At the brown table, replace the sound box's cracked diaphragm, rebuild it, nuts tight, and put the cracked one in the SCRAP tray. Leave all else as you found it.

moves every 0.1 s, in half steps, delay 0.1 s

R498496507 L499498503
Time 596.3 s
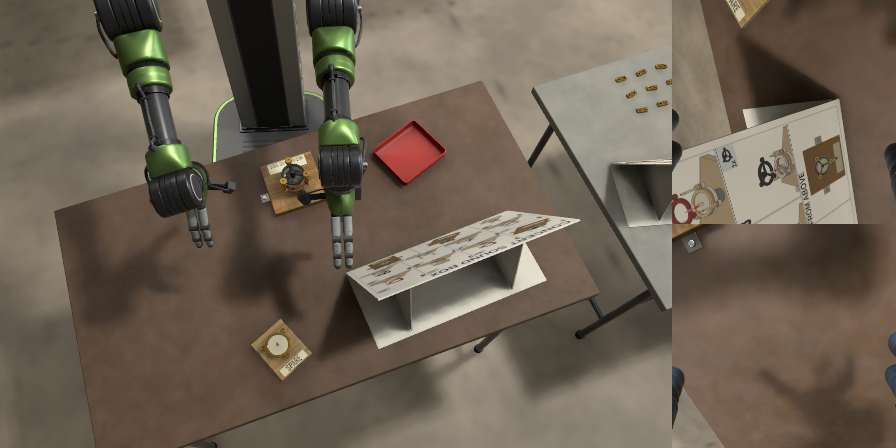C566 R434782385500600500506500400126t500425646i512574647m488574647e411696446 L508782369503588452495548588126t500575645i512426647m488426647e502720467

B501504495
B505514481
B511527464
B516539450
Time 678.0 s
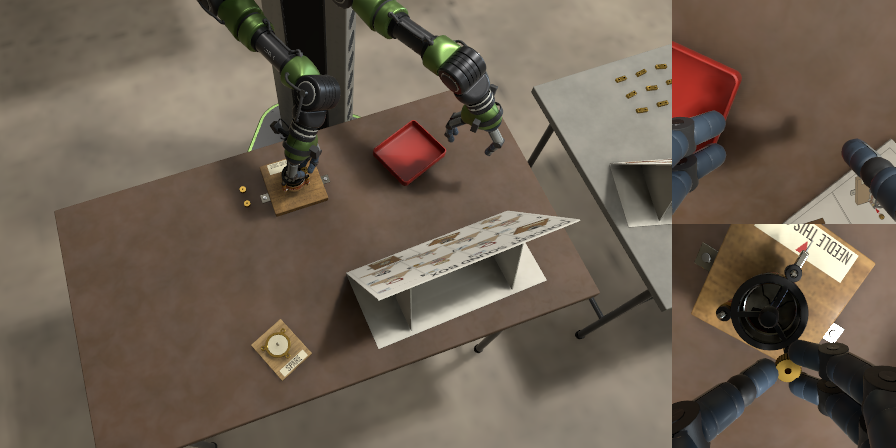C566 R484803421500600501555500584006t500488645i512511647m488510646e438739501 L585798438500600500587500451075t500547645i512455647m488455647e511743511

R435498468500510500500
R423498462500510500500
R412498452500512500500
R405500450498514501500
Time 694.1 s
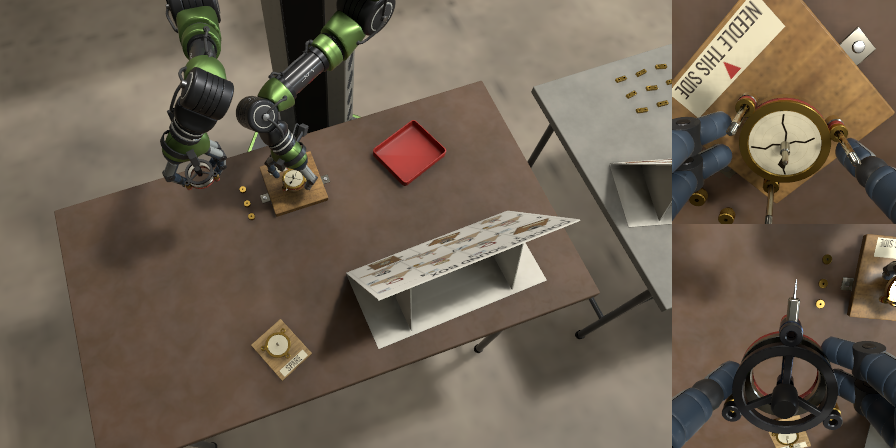C566 R434763397501600500586499551051t500465646i512532647m488534647e428734485 L477817423500600500587500451067t500542646i512459647m488459647e520744494

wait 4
L501500502
hold
hold
L501498502
hold
hold
L500498500500502500500t500495500i500505500m500505500
hold
L498498501500502500500t500495500i500505500m500505500
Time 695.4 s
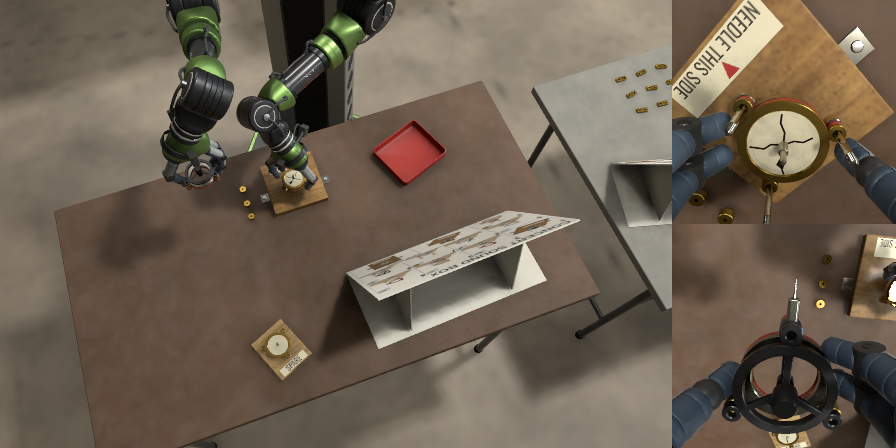C566 R434763397501600500586499551051t500465646i512532647m488534647e428734485 L477817423500600500587500451063t500540646i512461647m488461647e520744494

Lt500495500i500505500m500505500
Lt500495500i500505500m500505500
Lt500495500i500505500m500505500
Lt500501500i500500499m500505500
Lt500498500i500501500m500501500
Lt500494499i500504499m500503499
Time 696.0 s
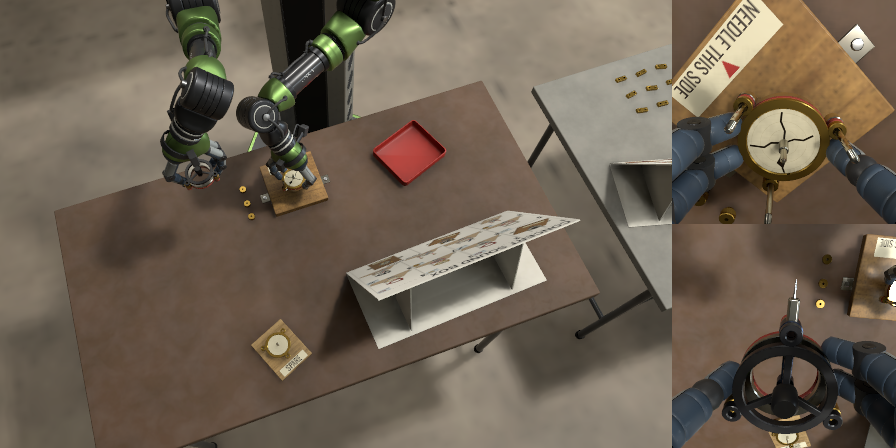C566 R434763397501600500586499551051t500465646i512532647m488534647e428734485 L477816423500600500587500450053t500537646i512465646m488467647e520744494

Lt500490498i500507499m500505499
hold
Li500507499m500506499
L501496502
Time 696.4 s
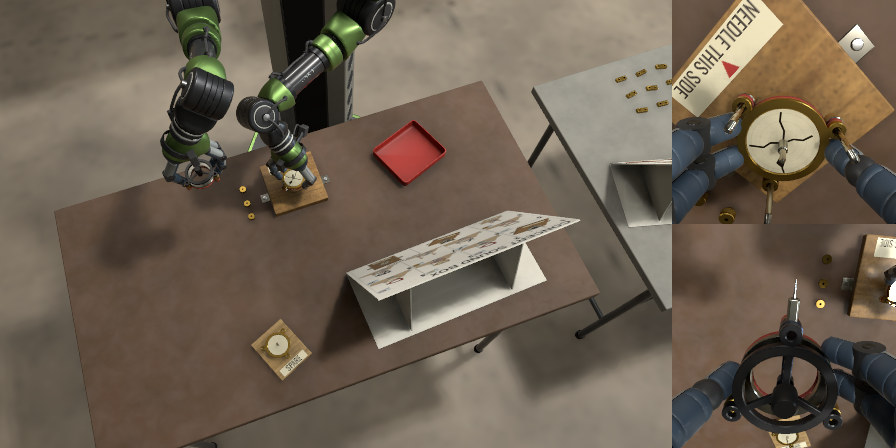C566 R434763397501600500586499551051t500465646i512532647m488534647e428735485 L477816423500600500587500450051t500534645i512465646m488467647e520744494

L501494502
L501490502
L499486503
L499484503
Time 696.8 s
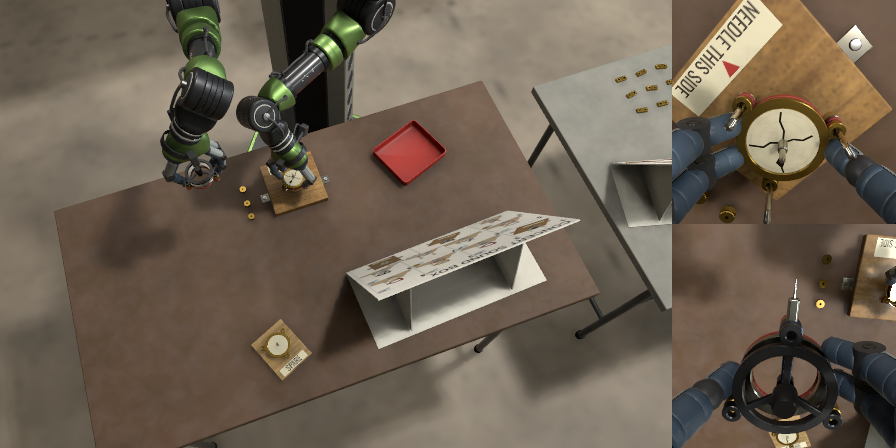C566 R434763397501600500586499551051t500465646i512532647m488534647e428735485 L477816423500600500587500450051t500534645i512465646m488467647e520744494

L499482503
L501478502
L501478502
L501484502
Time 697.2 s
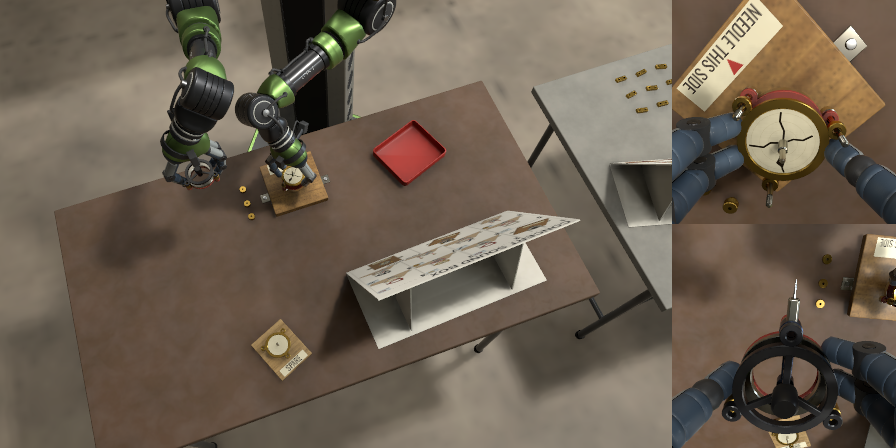C566 R434763397501600500586499551051t500465646i512532647m488534647e428735485 L477812423500600500587500450051t500534645i512465646m488467647e520744494

hold
hold
L499498503
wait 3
L501488502
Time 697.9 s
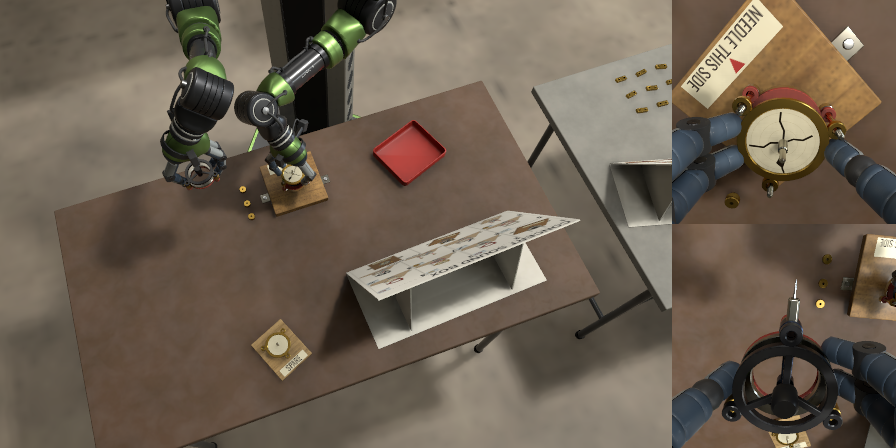C566 R434763397501600500586499551051t500465646i512532647m488534647e428734485 L477811423500600500587500450051t500534645i512465646m488467647e521744494

L501478502
L501468502
L501462502
L508460499
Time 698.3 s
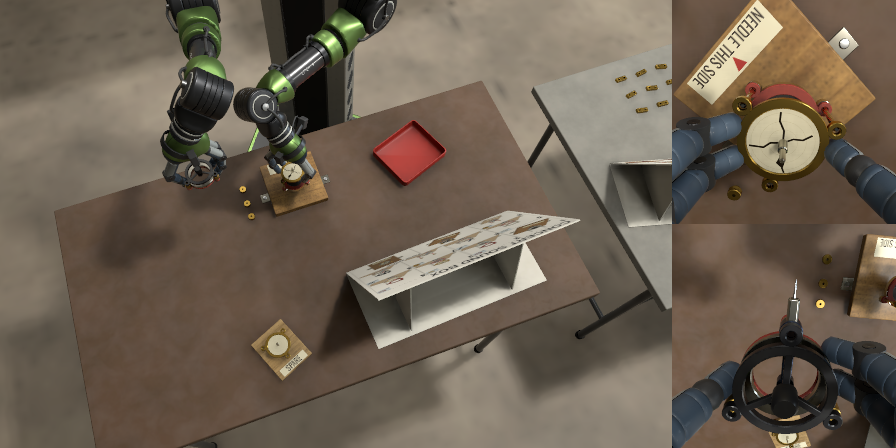C566 R434763397501600500586499551051t500465646i512532647m488534647e428734485 L477806423500600500587500450051t500534645i512465646m488467647e521744495

L522464497
L544476492500496500500
L563486488500494500500
L587492483500492500500
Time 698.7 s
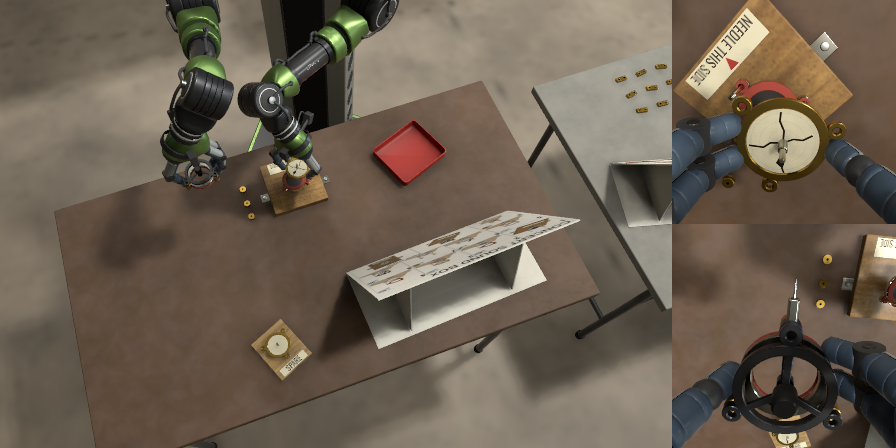C566 R434763397501600500586499551051t500465646i512532647m488534647e428734485 L482802422500600500587500451051t500534645i512465646m488467647e522744496

L605496479499492498500
L619496479499490498500
L627496483499490498500
L632496492499488498500
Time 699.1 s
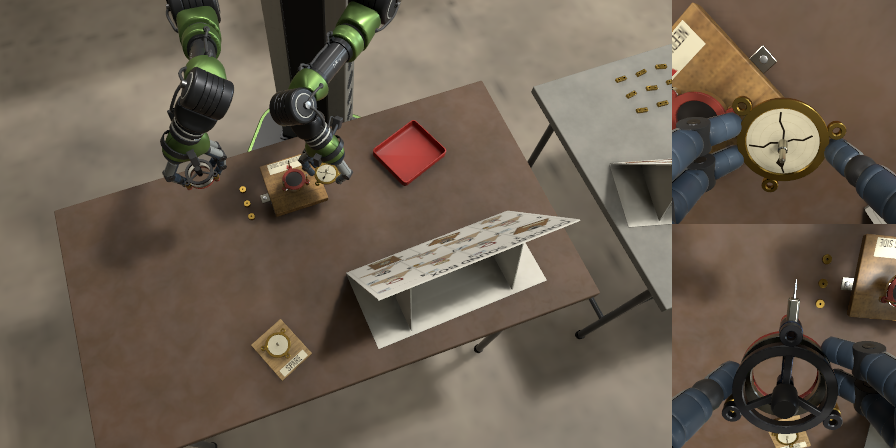C566 R434763397501600500586499551051t500465646i512532647m488534647e428735485 L501801418500600501590501456051t500534645i512465646m488467647e526744501

L633496502499488498500
L632498513497488499500
L631498522497490499500
L630498532499490498500
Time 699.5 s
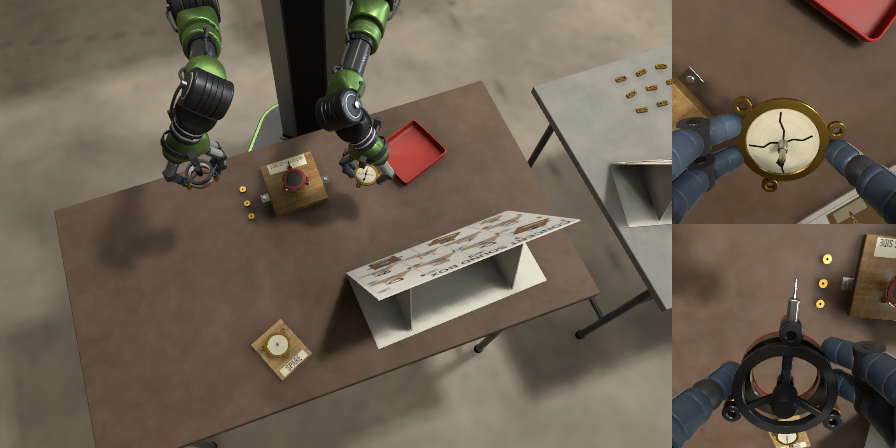C566 R434763397501600500586499551051t500465646i512532647m488534647e428734485 L528801418499600501593501463051t500534645i512465646m488467647e526744510

L628498539499488498500
L624498547499488498500
L623498549499488496500
L624498553499490496500
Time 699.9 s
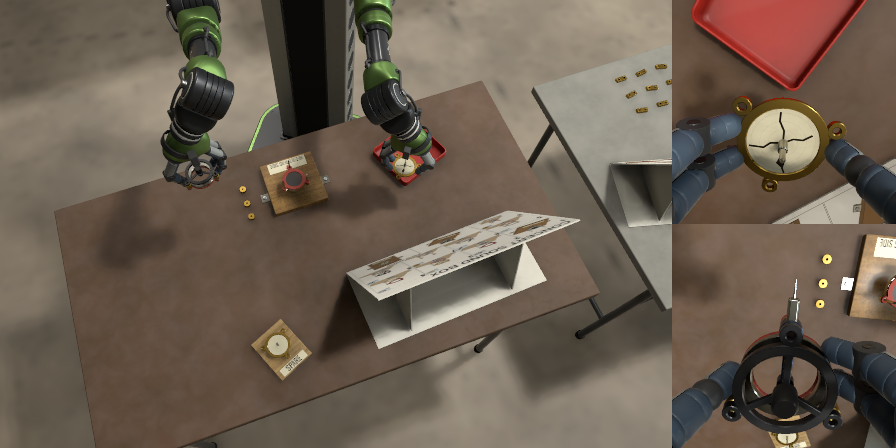C566 R434763397501600500586499551051t500465646i512532647m488534647e428734485 L548801425499600501595502469051t500534645i512465646m488467647e522743515

L624498553499490496500
L621500558499490498500
L619500563501488497500
L615500571501488497500
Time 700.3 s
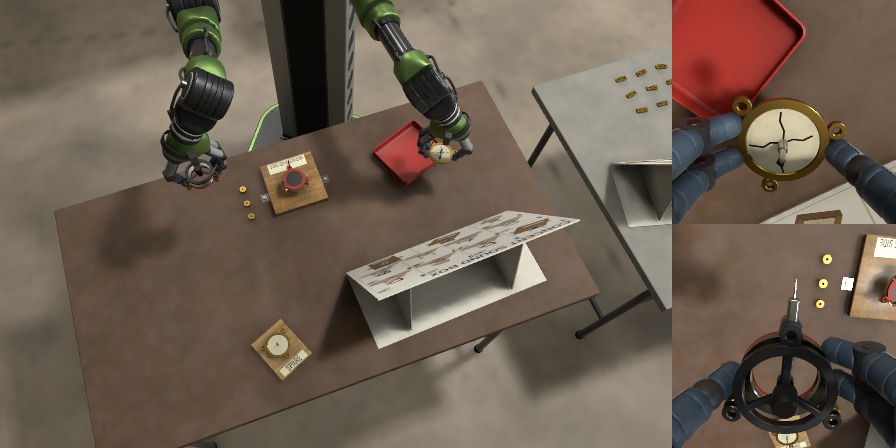C566 R434763397501600500586499551051t500465646i512532647m488534647e428734485 L570801434499600500597501475051t500534645i512465646m488467647e516742516

L610500576499488498500
L604500584499488498500
L599500593499488498500
L590500599501488497500
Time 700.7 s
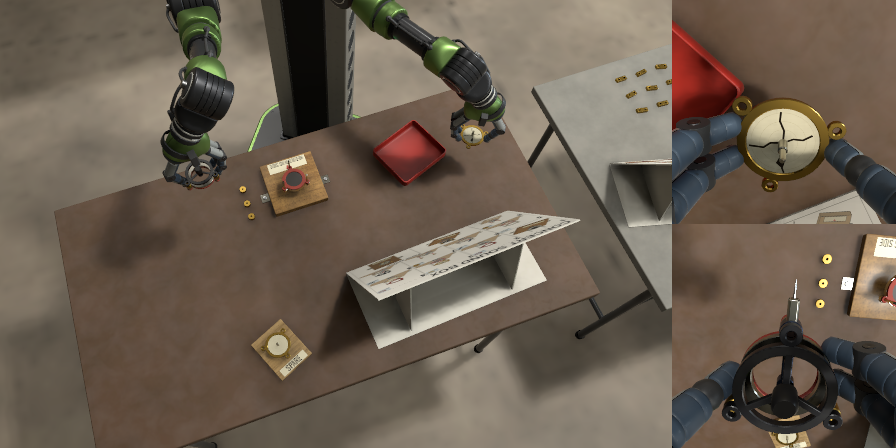C566 R434763397501600500586499551051t500465646i512532647m488534647e428734485 L589801447499600500598501483051t500534645i512465646m488467647e511742511

L583500604501490497500
L574500602501490497500
L566500597501490497500
L554502584501492497500
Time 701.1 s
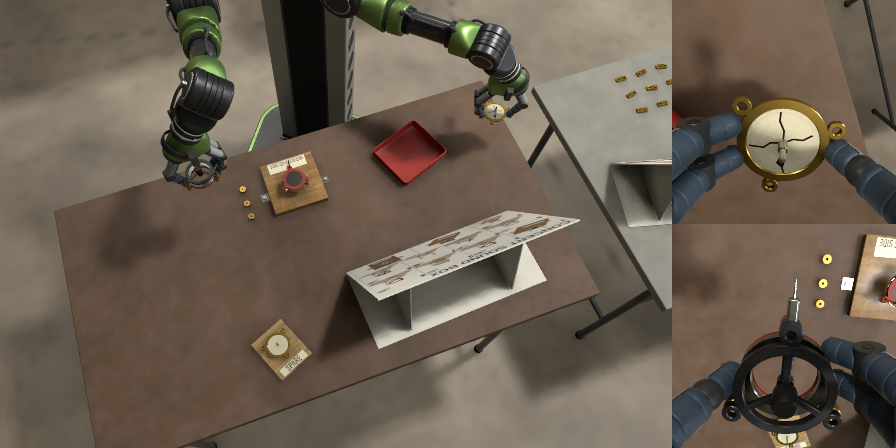C566 R434763397501600500586499551051t500465646i512532647m488534647e428734485 L605801467499600500599501490051t500534645i512465646m488467647e509743504

L545500570501494497500
L533500550
L521500533500496500500
L510498520
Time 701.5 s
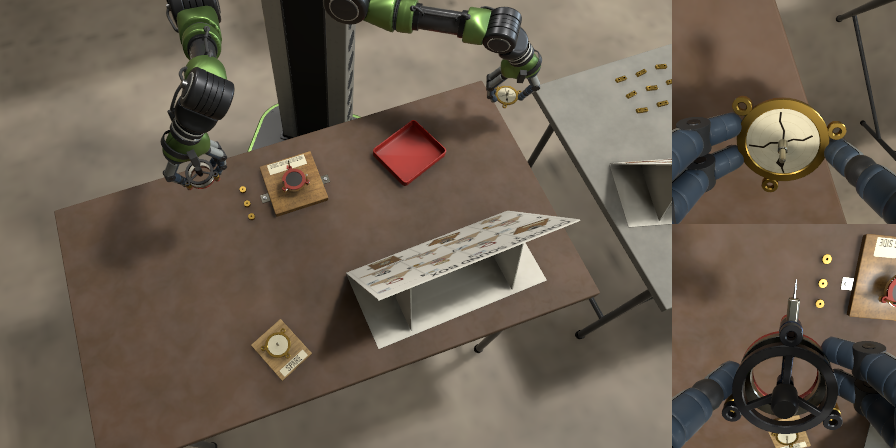C566 R434763397501600500586499551051t500465646i512532647m488534647e428734485 L612802476500600500600500493051t500534645i512465646m488467647e511743501

hold
L499498504501500497500
hold
hold
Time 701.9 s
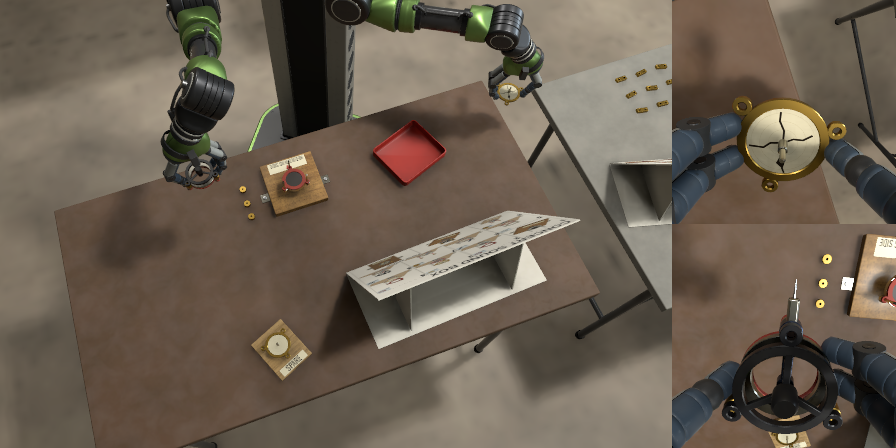C566 R434763397501600500586499551051t500465646i512532647m488534647e428734485 L613802478500600500600500494051t500534645i512465646m488467647e512744501

hold
B504495500
B510485500
B518475500
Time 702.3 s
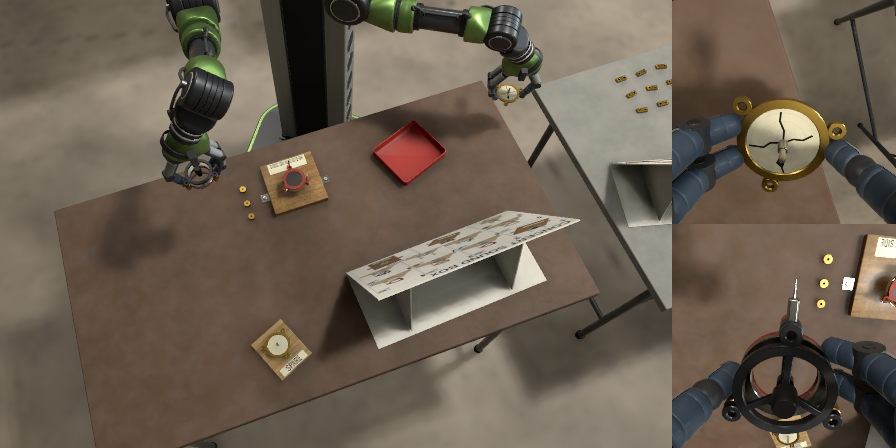C566 R433763397500600500586500551051t500465646i512532647m488534647e427734485 L612802477500600501600500494051t500534645i512465646m488467647e511743500

L489492499500500500500 B524466500
B529458499
B533452499
B536449500
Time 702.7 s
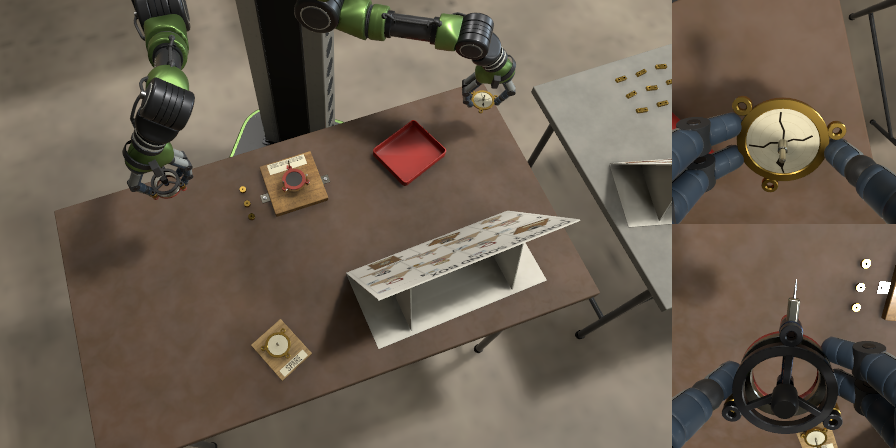C566 R414763390500600500586500551051t500465646i512532647m488534647e411735479 L593801470500600501600500493051t500534645i512465646m488467647e494743495

B536448500
B535450500
B533453500
L501500504 B530458499
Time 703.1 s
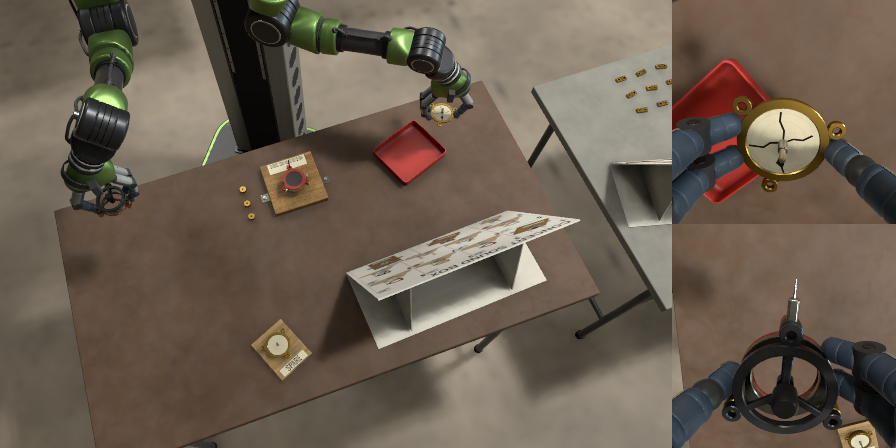C566 R385763379501600500586499551051t500465646i512532647m488534647e379734468 L564801460500600501600500493051t500534645i512465646m488467647e463744483

B525464499
B518473500
B511483500
B505493500
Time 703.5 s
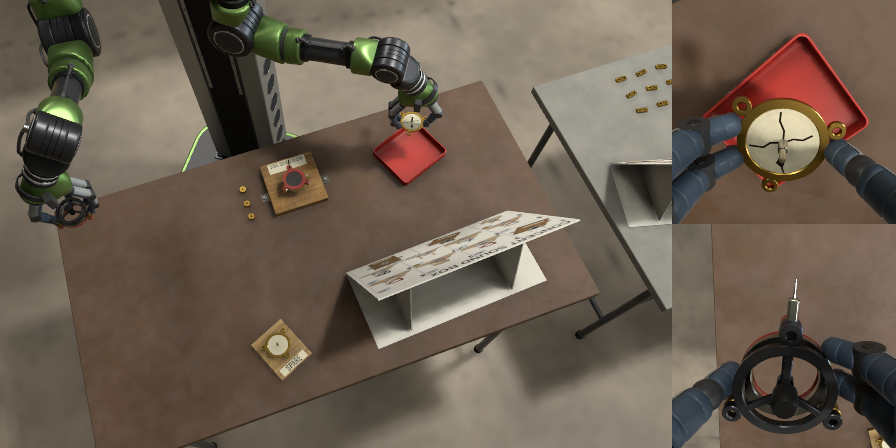C566 R370763374501600500586499551051t500465646i512532647m488534647e367735463 L549801455501600501600500493051t500534645i512465646m488467647e451744478

hold
hold
hold
hold
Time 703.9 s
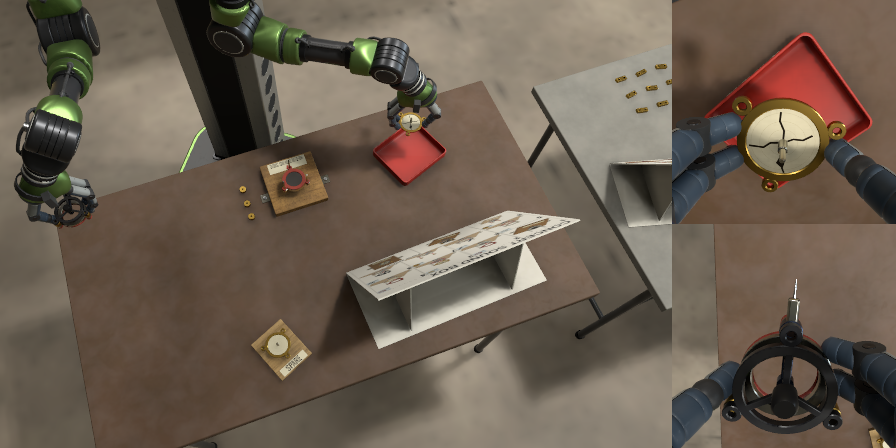C566 R371763375500600500586500551051t500465646i512532647m488534647e365735463 L550802455500600500600500493051t500534645i512465646m488467647e449744478

R492500501500500500500
R492498502
hold
hold
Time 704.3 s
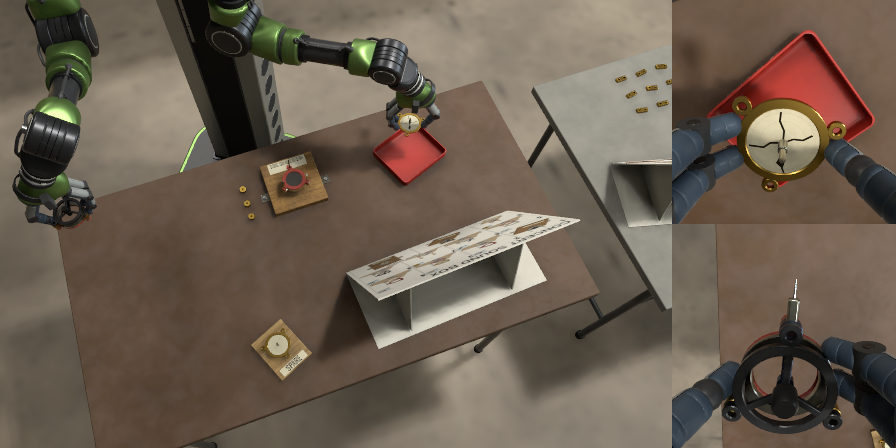C566 R370763374500600500586500551051t500465646i512532647m488534647e365734463 L549801454500600501600500493051t500534645i512465646m488467647e449744478

hold
hold
hold
L498506501
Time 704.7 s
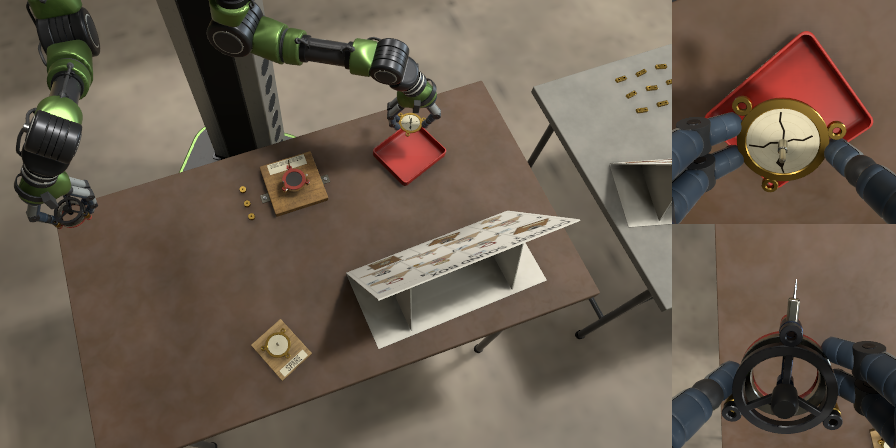C566 R371763374500600500586500551051t500465646i512532647m488534647e365734463 L550802455500600501600500493051t500534645i512465646m488467647e449744478

L499514498
L500530494
L501542489
L503558484
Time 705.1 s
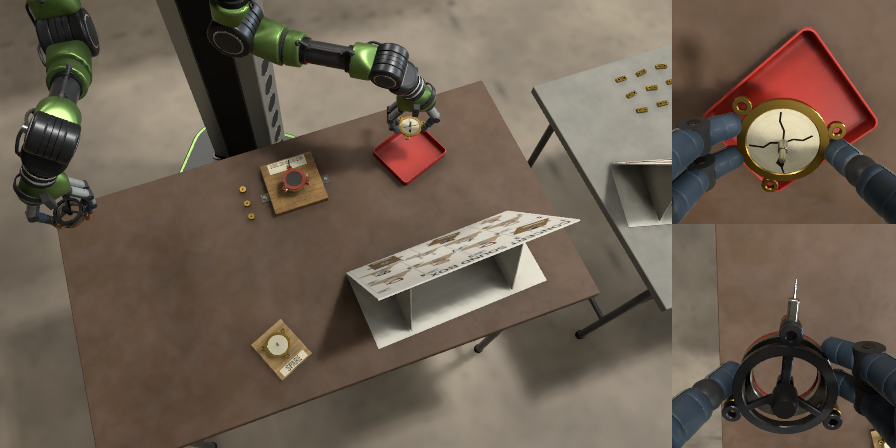C566 R371763374500600500586500551051t500465646i512532647m488534647e365734463 L550805453500600501600500493051t500534645i512465646m488467647e449744478

L505568484
L503572482
L501568485
L499556492
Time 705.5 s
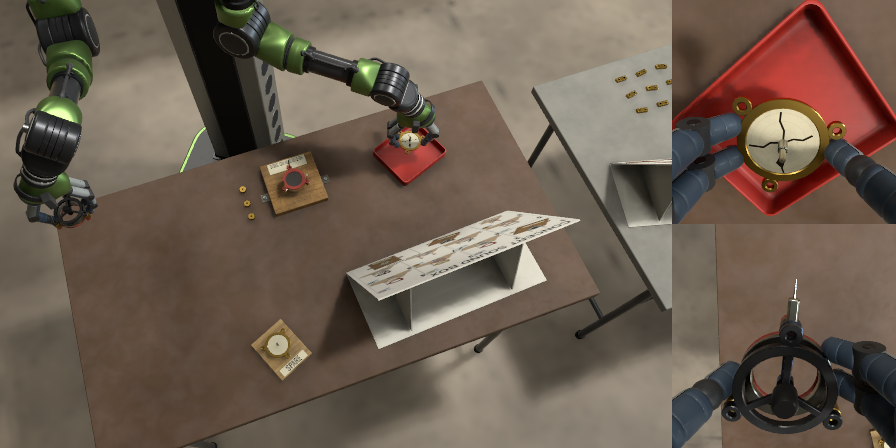C566 R371763374500600500586500551051t500465646i512532647m488534647e365734463 L551819450500600501600500493051t500534645i512465646m488467647e454744477

L499546498
L500532500
L501520502
L499514503
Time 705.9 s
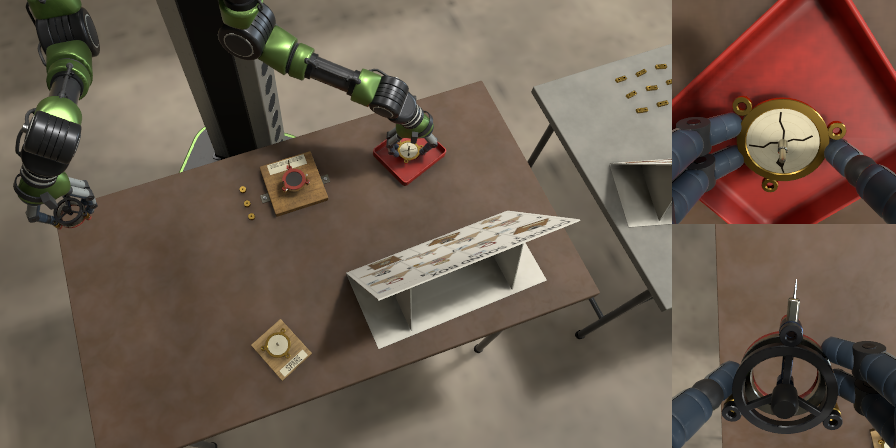C566 R371763374500600500586500551051t500465646i512532647m488534647e365734463 L551826449500600501600500493051t500534645i512465646m488467647e455744476

L497510503
L497506503
hold
hold
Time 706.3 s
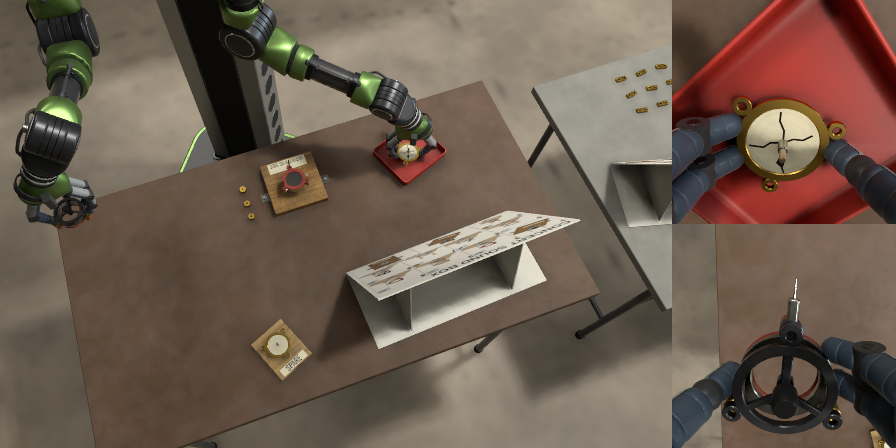C566 R371763374500600500586500551051t500465646i512532647m488534647e365734463 L551828449500600501600500493051t500534645i512465646m488467647e456744476

hold
hold
L499500503
Rt500510498i500494499m500492499
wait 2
L499500503500498500500t500496500i500504500m500503500
Lt500499500i500501500m500500501
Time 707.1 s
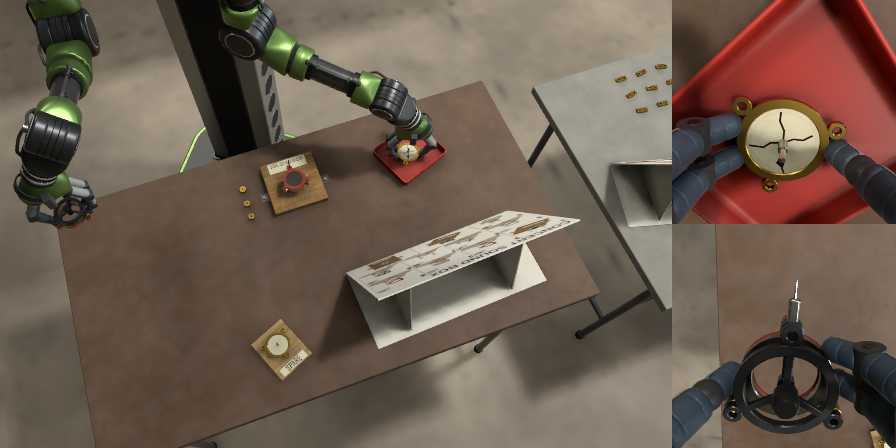C566 R371763374500600500586500551051t500466645i512532647m488534647e365734463 L551828449500600501600500493051t500534645i512465646m488467646e456744476

Lt500501500i500498500m500498500
Lt500503500i500497500m500497500
Lt500504500i500496500m500495500
L497498503
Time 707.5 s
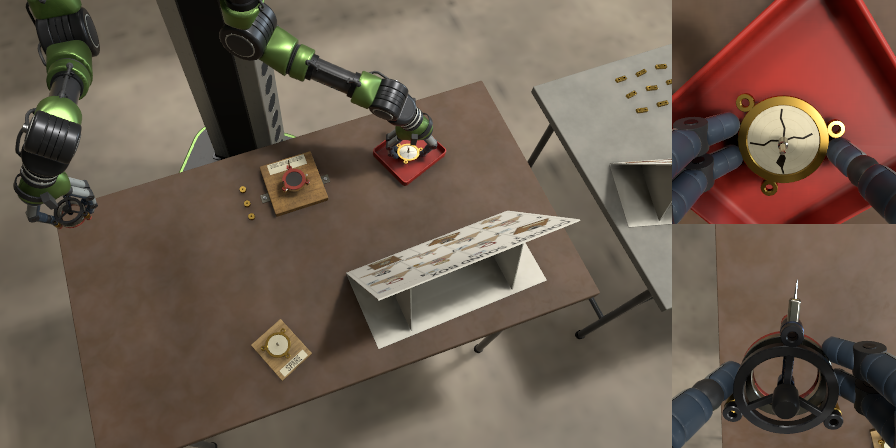C566 R371763374500600500586500551051t500466645i512532647m488534647e365734463 L551828449500600501600500494055t500537645i512463647m488466647e456744476

L497488503t500503500m500495500
L499476503
L498458501499502498500
L497444499499504498500
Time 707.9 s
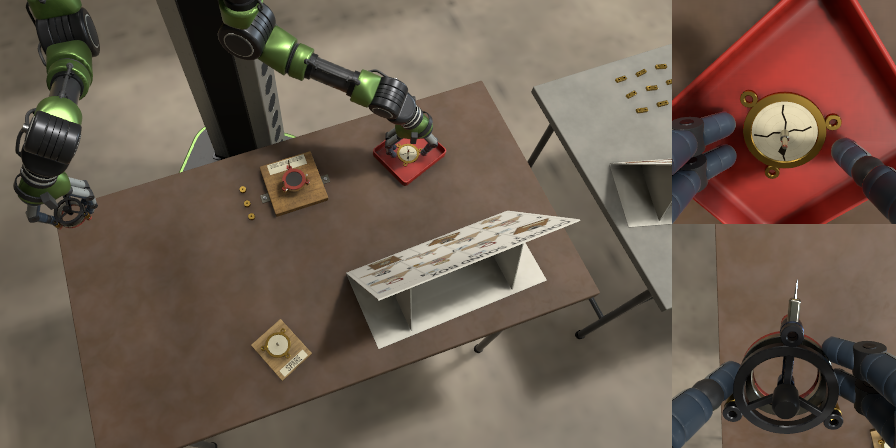C566 R371763374500600500586500551051t500466645i512532647m488534647e365734463 L551825449500600501600500494062t500540645i512461647m488461647e455744476

L489436487498506501500
L481436473498506501500
L465446450500508500500
L454454428500508500500
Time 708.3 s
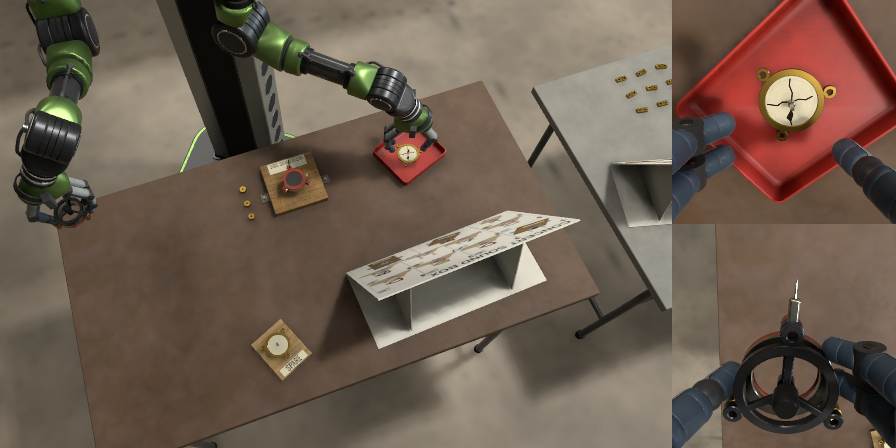C566 R371763374500600500586500551051t500466645i512532647m488534647e365734463 L549815446500600500600500491062t500540645i512461647m488461647e452744478

L443460411500508500500
L436462403500508500500
L432460398498510501500
L431460396499510503500
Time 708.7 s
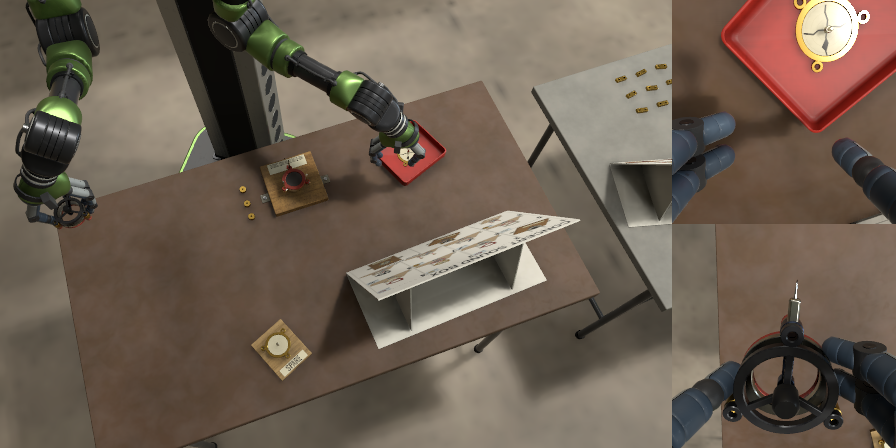C566 R371763374500600500586500551051t500466645i512532647m488534647e365734463 L539807430501600501599499486062t500540645i512461647m488461647e450744481

L433460395499510503500
L433460395499510503500
L433458395498510501500
L431458394498510501500
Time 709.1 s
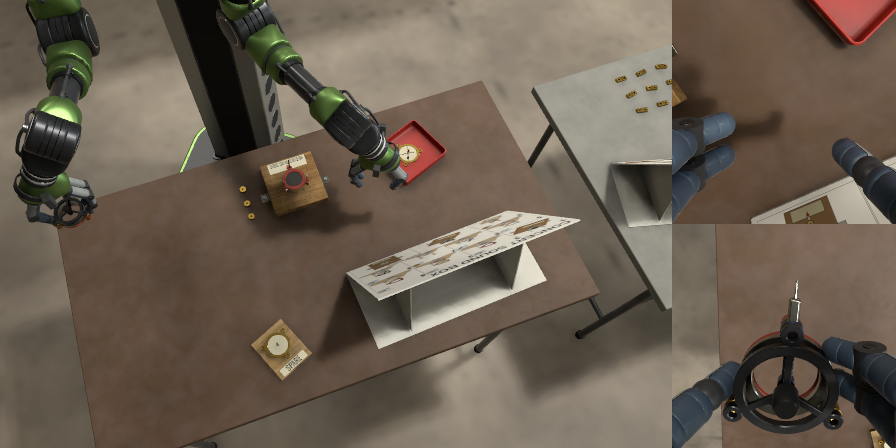C566 R371763374500600500586500551051t500466645i512532647m488534647e365734463 L527800411501600501598500479062t500540645i512461647m488461647e454744482

L431458394498510501500
L431460396499510503500
L432460398499508503500
L431458396499508503500
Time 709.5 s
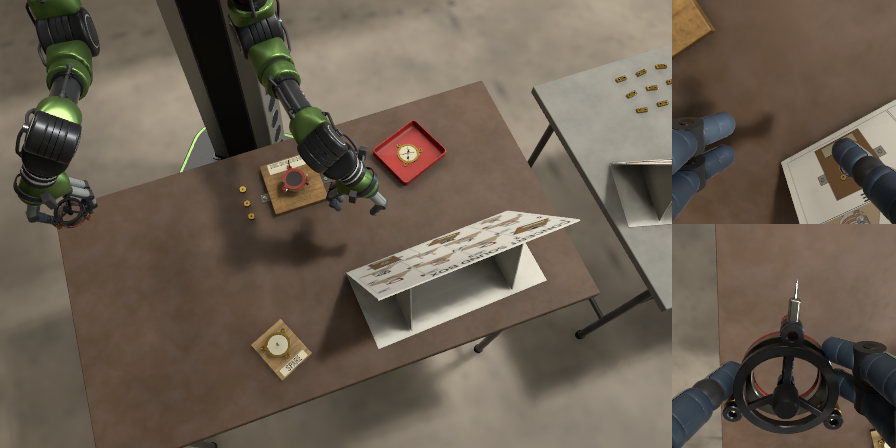C566 R371763374500600500586500551051t500466645i512532647m488534647e365734463 L514793391501600500596499474062t500540645i512461647m488461647e460744476

L433458395501510502500
L431458396501510502500
L431458396498510501500
L431458396498510501500
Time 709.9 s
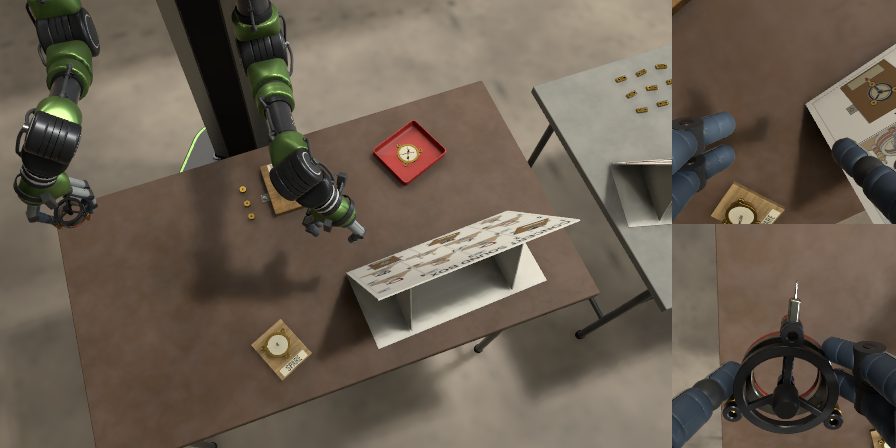C566 R371763374500600500586500551051t500466645i512532647m488534647e365735463 L502786372500600501595500468062t500540645i512461647m488461647e464743462

L432458398498510501500
L432458398501510502500
L432458398498510501500
L434458397498508501500
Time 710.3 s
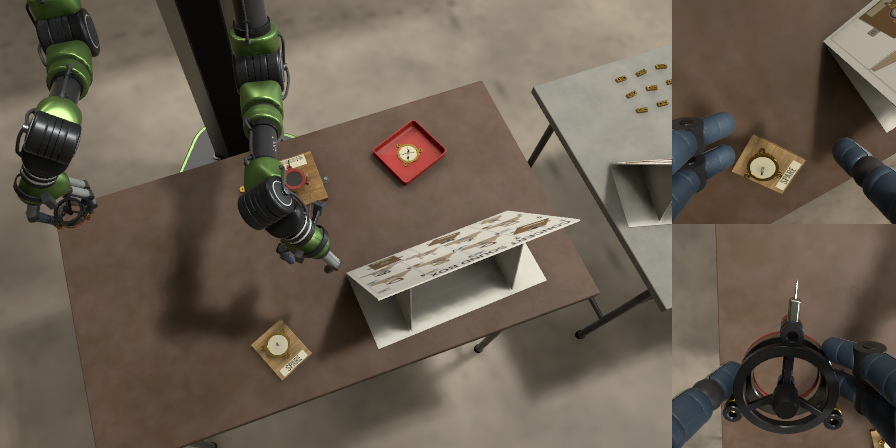C566 R371763374500600500586500551051t500466645i512532647m488534647e365735463 L490779353500600501593500462062t500540645i512461647m488461647e464740446

L436460403498508501500
L443462411498508501500
L450468428498508501500
L458474442
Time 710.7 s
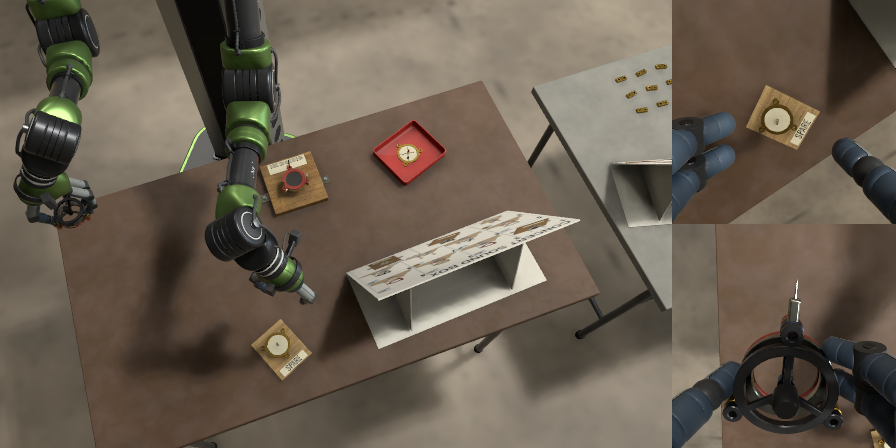C566 R371763374500600500586500551051t500466645i512532647m488534647e365735463 L478772334500600500590500457062t500540645i512461647m488461647e461731427

L470480459500504500500
L479486473
hold
hold
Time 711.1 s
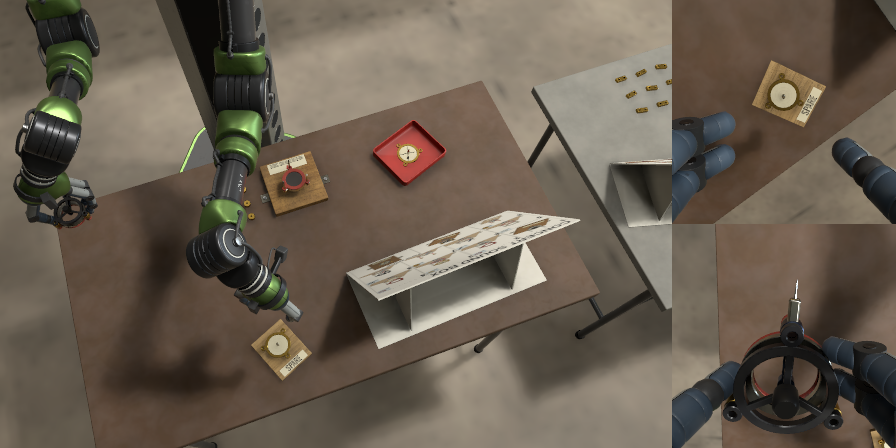C566 R371763374500600500586500551051t500466645i512532647m488534647e365735463 L474770328500600500590500456062t500540645i512461647m488461647e460728422

L499498503
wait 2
R499500503 L499500503
R499510503e501510496 L499508503e501510496
R499524503e501524496 L499522503e501524496
R499538503e499540496 L499538503e501540497
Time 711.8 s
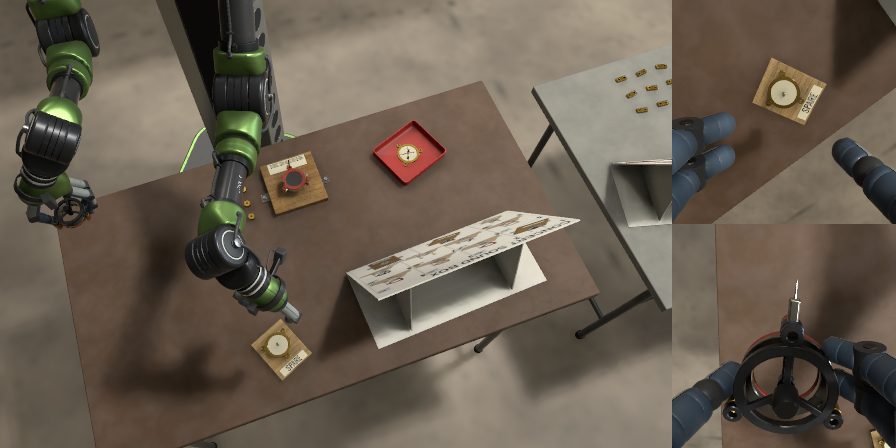C566 R371764374500600500586500551051t500466645i512532647m488534647e365735463 L474770327500600500590500455062t500540645i512461647m488461647e460728421

R499550503e499548498 L499550503e499546498
R499558503e500550500 L499560503e499550498
R499558503e498550501 L499560504e500550500
R499550503e499548498 L499550504e499548498
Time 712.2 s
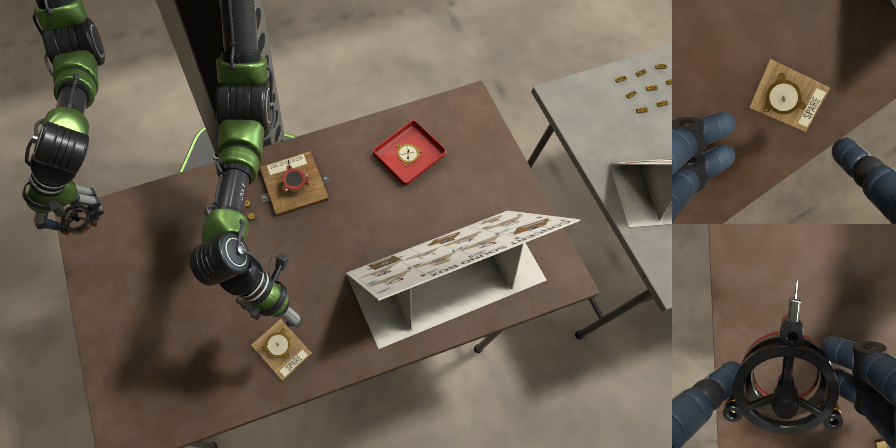C566 R371774374500600500586500551051t500466645i512532647m488534647e365745463 L474781327500600500590500455062t500540645i512461647m488461647e460738421

R499546504e499548498 L499546504e499548498
R497546505e499548498 L499544503e501548496
R497548505e499550498 L499546503e501548496
R499548503e501550496 L499546503e501548496
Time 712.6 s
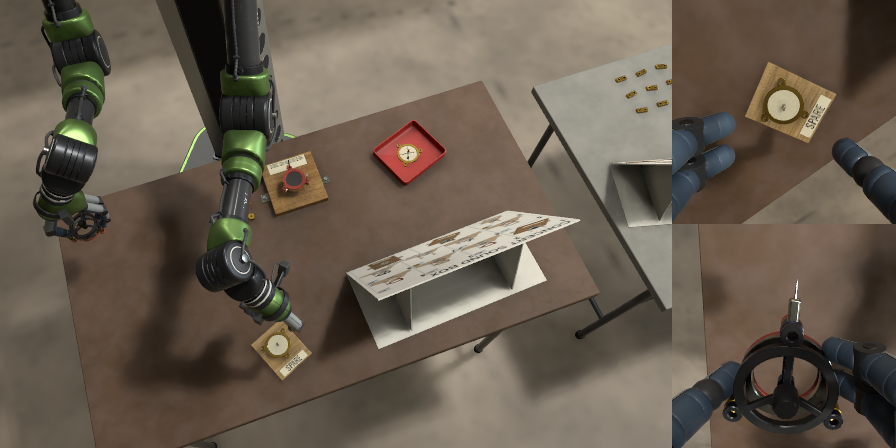C566 R371783374500600500586500551051t500466645i512532647m488534647e365754463 L474790327500600500590500455062t500540645i512461647m488461647e460747421

R499548503e501550496 L499550503e499550498
R499548503e501550496 L499550503e499550498
R499550503e499550496 L499550503e499550498
R499548503e501550496 L499548503e499548498
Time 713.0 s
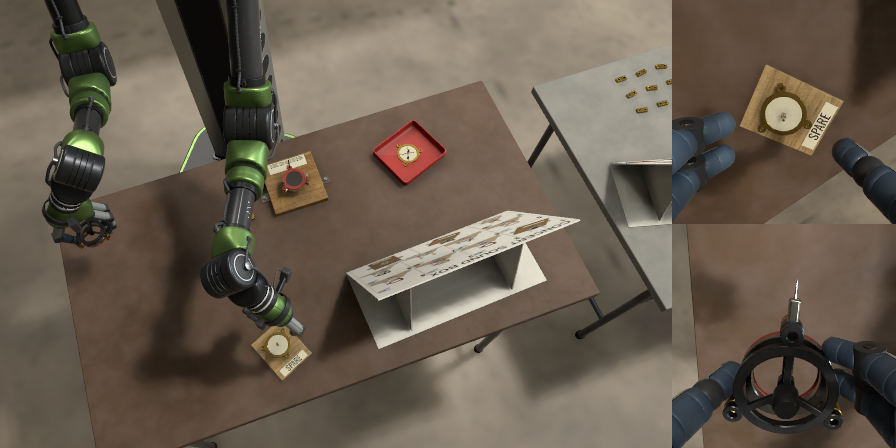C566 R371791374500600500586500551051t500466645i512532647m488534647e365761463 L474798327500600500590500455062t500540645i512461647m488461647e460754421

R499546503e501548496 L499544503e499548496
R499538503e500548494 L499538503e501548496
R499526503e500538494 L499526503e501538496
hold
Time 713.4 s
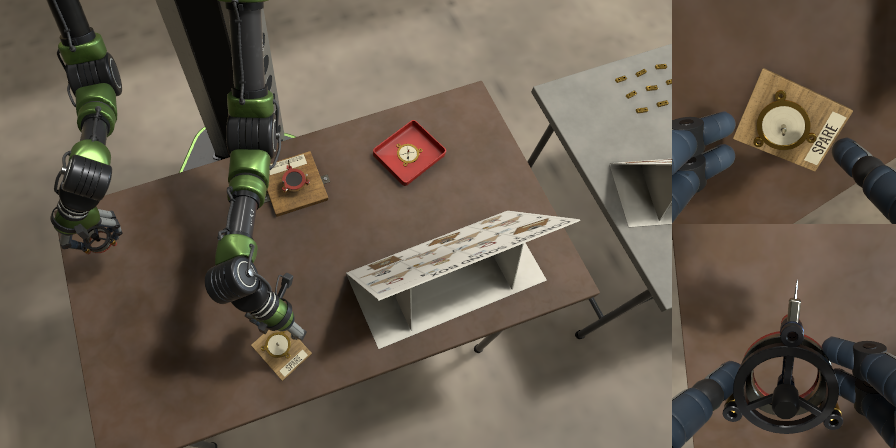C566 R371800374500600500586500551051t500466645i512532647m488534647e365771463 L474807327500600500590500455062t500540645i512461647m488461647e460763421

hold
hold
hold
hold
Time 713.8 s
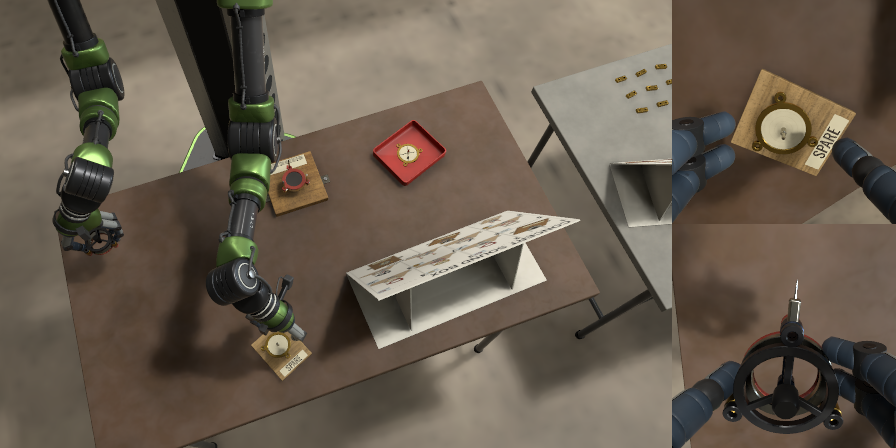C566 R371801374500600500586500551051t500466645i512532647m488534647e365773463 L474808327500600500590500455062t500540645i512461647m488461647e460766421

hold
L498504501500508500500t500503500i500497500m500497500
L496508499500516500500
L494514495500528500500
